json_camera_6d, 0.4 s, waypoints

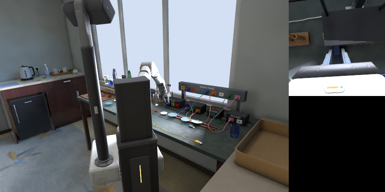R 214 63 1671, 33 78 53, 69 18 -70, 28. Base. Camera 615, -6 -95 -30
{"arm": {"position": [0.214, 0.063, 1.671], "rotation": [0.642, -0.594, 0.485, 0.694, 0.182, -0.696], "gripper": 0.028}, "base": [0.000, 0.000, 0.000]}

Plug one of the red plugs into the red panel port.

{"arm": {"position": [0.201, 0.036, 1.652], "rotation": [0.713, -0.575, 0.400, 0.602, 0.211, -0.770], "gripper": 0.027}, "base": [0.000, 0.000, 0.000]}
